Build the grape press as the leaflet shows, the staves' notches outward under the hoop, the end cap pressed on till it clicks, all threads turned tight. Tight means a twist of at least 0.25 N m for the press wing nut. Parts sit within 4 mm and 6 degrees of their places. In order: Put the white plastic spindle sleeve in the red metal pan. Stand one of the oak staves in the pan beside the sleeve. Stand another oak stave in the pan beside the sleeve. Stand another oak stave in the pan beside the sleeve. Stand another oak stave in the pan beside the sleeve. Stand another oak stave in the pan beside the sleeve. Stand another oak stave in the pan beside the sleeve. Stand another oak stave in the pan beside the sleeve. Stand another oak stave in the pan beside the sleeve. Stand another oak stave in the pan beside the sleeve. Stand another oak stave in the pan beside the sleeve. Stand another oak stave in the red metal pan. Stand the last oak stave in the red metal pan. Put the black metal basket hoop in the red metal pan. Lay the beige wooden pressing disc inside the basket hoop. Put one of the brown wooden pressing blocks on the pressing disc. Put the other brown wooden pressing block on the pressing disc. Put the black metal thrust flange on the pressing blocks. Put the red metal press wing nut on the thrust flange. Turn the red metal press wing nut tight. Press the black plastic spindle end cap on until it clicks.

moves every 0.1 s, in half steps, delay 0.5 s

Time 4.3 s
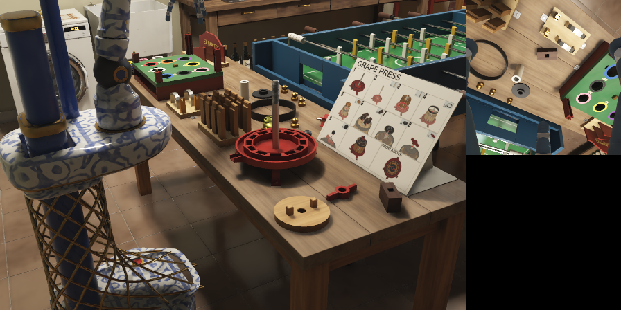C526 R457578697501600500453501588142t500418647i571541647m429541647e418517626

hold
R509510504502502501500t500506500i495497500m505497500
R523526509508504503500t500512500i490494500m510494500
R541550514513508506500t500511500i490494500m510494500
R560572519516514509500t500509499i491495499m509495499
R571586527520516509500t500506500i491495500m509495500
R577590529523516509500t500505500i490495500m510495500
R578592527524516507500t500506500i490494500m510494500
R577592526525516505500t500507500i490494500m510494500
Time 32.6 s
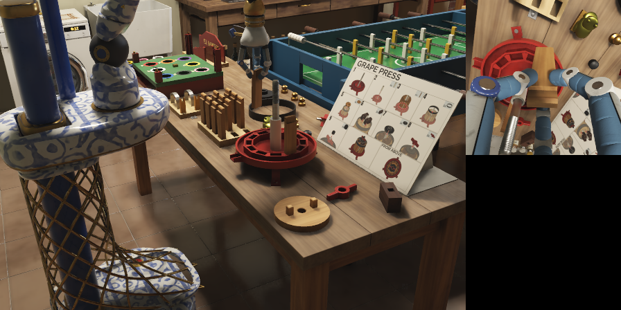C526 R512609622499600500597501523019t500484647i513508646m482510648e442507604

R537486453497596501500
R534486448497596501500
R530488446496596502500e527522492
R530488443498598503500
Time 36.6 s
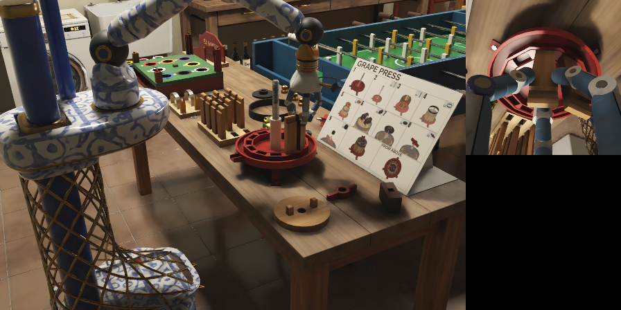C526 R542631578496600504411499455028t500479647i517511646m478512649e473536599

R479396517500460500500e460450499
R466406528500434500500e453448509
R457430538500418500500e450450512
R453456540500410500500m501500500
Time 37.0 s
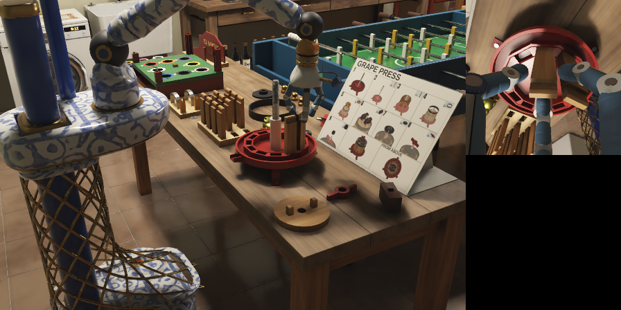C526 R542626578497600504411499455039t500473647i524514646m475514647e471533600

R453478540500408500500
R453492540498408499500
R452500542500408500500
R452504542500408500500
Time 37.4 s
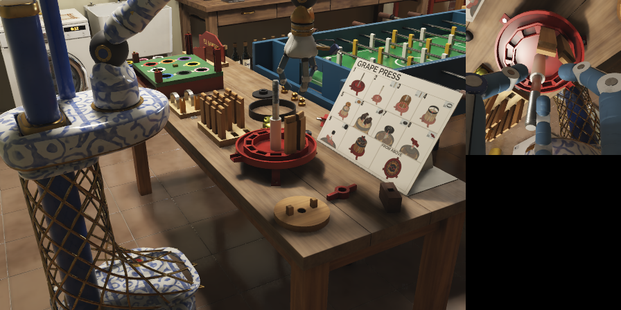C526 R537605581496600503428499431040t500472647i524514646m475514647e463523600

R453510540501408498500
R454514539503408499500
R453518540502408501500
R453522540500408500500
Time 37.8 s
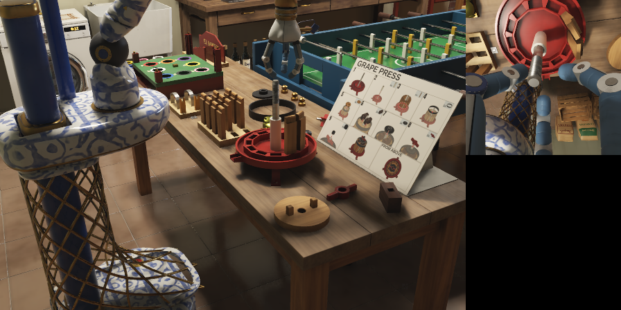C526 R527599590496600499488499401039t500472647i524514646m476514647e452513603

R453522540500408500500
R452522538502408501500
R452524538502408501500
R454524539502408501500
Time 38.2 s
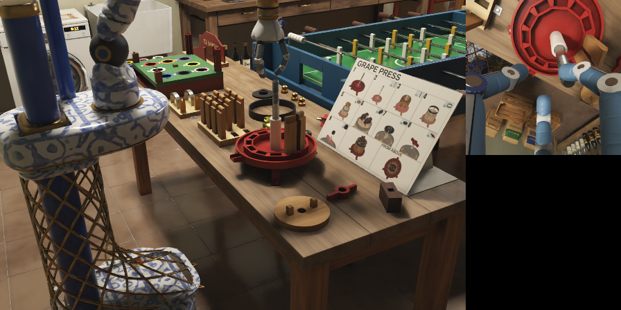C526 R516601599498600498555499417039t500472647i524514646m476514647e442507604

R453526540502408501500e479492495
R454530539502410501500
R454534539503410502500
R453538540502408501500
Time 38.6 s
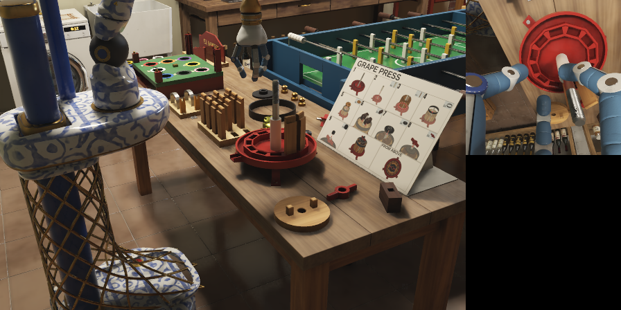C526 R506606608500600497596499472039t500472647i524514646m476514647e434504605

R454542539502406501500
R454550539501408503500
R459566535501416503500
R464578531502428501500
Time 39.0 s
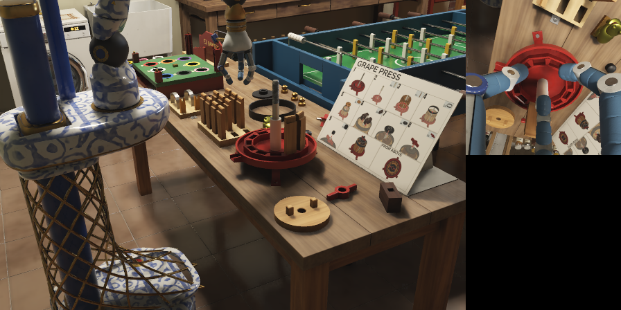C526 R496612616501600498591500540039t500472647i524514646m476514647e429502605

R478574519500454500500
R491562506500482500500
R497552501
R500540500
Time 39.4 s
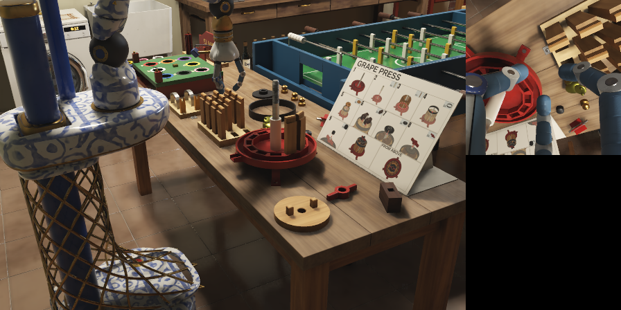C526 R485622625501600500544500590039t500472647i524514646m476514647e430502606

R500522500
hold
hold
hold
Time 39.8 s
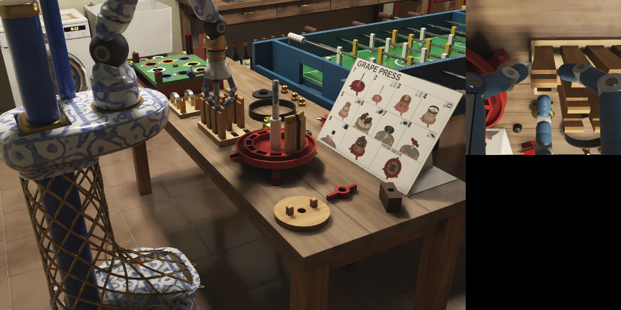C526 R480637629500600500508500600039t500472647i524514646m476514647e441507606

hold
hold
Rt500504501i497498501m503498501
R500500500
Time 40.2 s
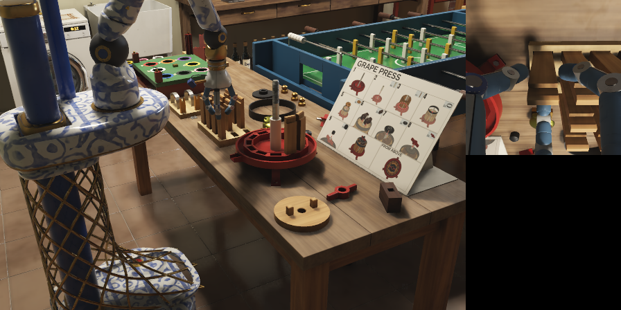C526 R480643629500600500509500600039t500472647i524514646m476514647e446509607

Rt500505501m503498501
Rt500507499i497498500m503498500
Rt500506499i496498500m503498501
Ri496498500m503498501
Ri496498499m503498500
Rt500501500i496498499m505497499
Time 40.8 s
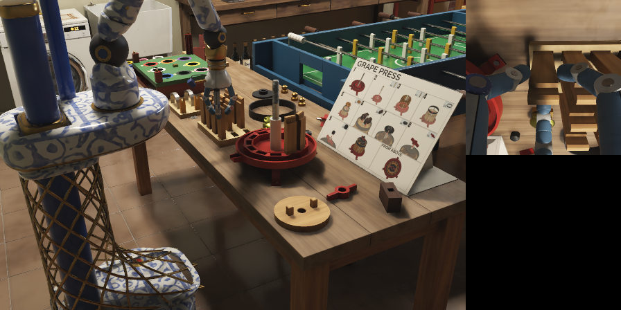C526 R480643629500600500509500600034t500476648i522512647m478513647e446509607

Rm505497499
Ri497498500m505497499
Rt500501499i496498499m505497498
Rt500502499i495499499
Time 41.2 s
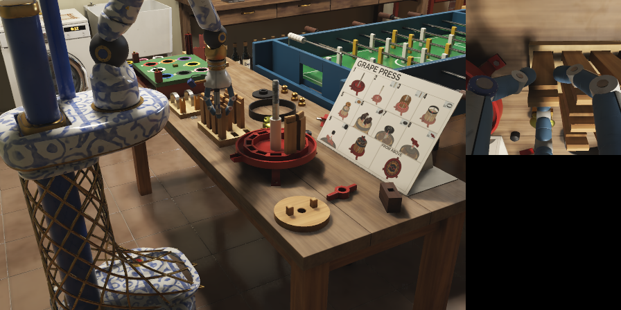C526 R480643629500600500509500600024t500482647i518510647m481511649e446509607

R500496500t500503499i494500499
R500480500t500504499i493500498
R500458500i493501498
R499432497500498500500
R501412491500496500500
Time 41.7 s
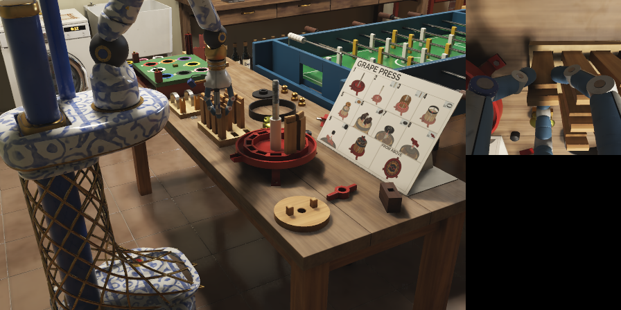C526 R480643629500600500509500600021t500482647i517508647m483510649e446509607

R504406476500490500500
R510408458499482502500
R518436432501472503500
R527468412502462501500
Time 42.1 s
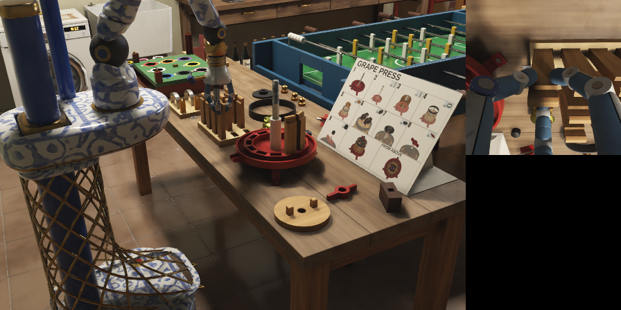C526 R480639629500600500509500600019t500484646i514508647m482510649e442507606

R537490397500456500500
R543500391500452500500
R551504394501450498500e535518439
R560504398501450496500
